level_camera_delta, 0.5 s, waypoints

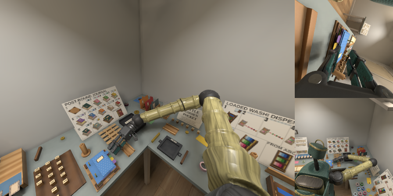R -204 566 362, -58 33 -74, -18 -94 -27, 29. Base. Head -29 30. Camera 634, 0 50 87, 100 0 0

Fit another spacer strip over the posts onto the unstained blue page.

R519454561553427516500 B500500500
